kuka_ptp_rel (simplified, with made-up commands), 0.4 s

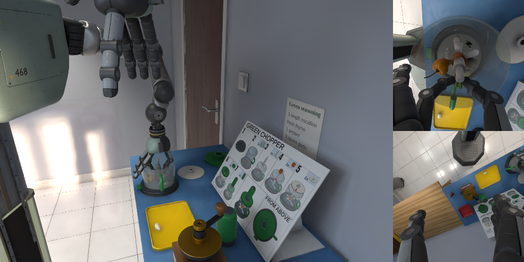R joints 154 34 -128 116 -72 46 72, 441 -201 1379, 0 0 -100, 0 100 0, 126, tips 0 -75 145, 23 74 147, 0 74 147, -23 74 147. L joints 75 57 -111 122 -64 -25 -3, 352 262 948, 0 0 -100, 90 44 0, 11, tips 0 16 145, 23 -91 138, 0 -13 147, -23 -97 135. Torso joints 928. Base. Camera 584 -583 1436, -9 93 -35, 100 10 -1

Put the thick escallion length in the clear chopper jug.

L: PTP_REL {A1 0.94, A2 0.34, A3 0.49, A4 1.06, A5 -1.30, A6 0.66, A7 1.00}
L: GRIP(12.1)
L: SET_thumb({thumb_x 0.0, thumb_y 0.9, thumb_z 0.2})
L: SET_middle({middle_x 0.0, middle_y -2.1, middle_z 0.0})
